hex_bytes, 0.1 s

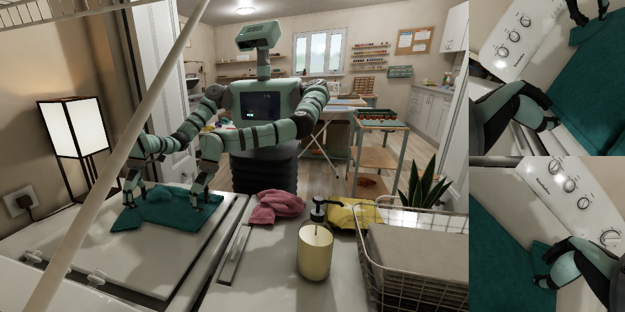R -346 400 672, 6 99 16, -37 17 -91, 31, tips 12 18 104, 18 61 105, 4 61 105. L -126 402 638, 7 99 15, 54 -17 83, 23, tips 13 -21 105, 17 -57 105, 4 -57 105. Base. Camera 470, -2 35 94, 100 6 0

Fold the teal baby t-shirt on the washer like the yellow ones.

80687581B7A57FB7FC9EC8008008008008008008008008007EA79B81B8587FD80DB3E800800800800800800800800800800800800
